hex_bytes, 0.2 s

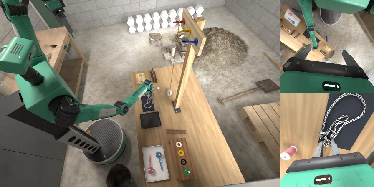R -34 1184 755, 0 100 -1, -84 0 -54, 27. L -414 307 640, 0 100 0, -66 0 75, 110. Camera 1939, -9 83 55, 99 11 0

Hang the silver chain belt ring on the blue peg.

7F98026FF800800800FFF800800800800800800000
